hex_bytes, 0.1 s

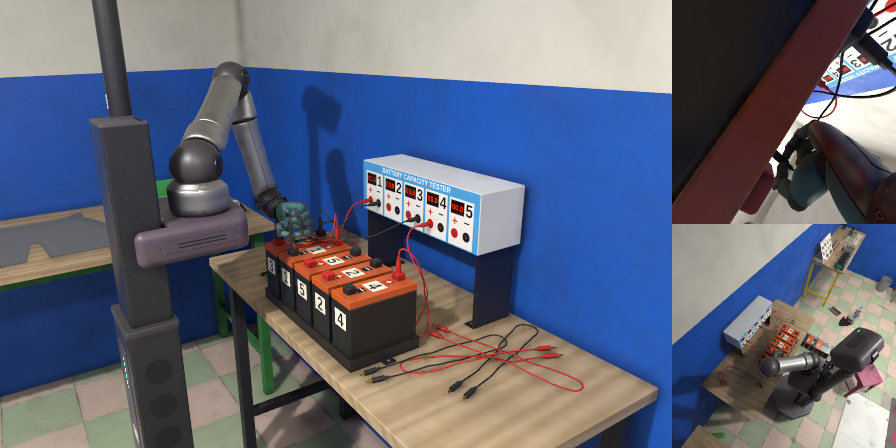R -124 459 1297, -16 7 -98, 99 -2 -16, 0, tips 19 36 106, 19 56 107, 6 45 62, -10 43 56, -22 42 51. Base. Camera 1502, -1 32 95, 100 2 0

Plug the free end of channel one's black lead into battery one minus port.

7F28027FC800800800FEF800800800800800800800800800800800800800800800800800800
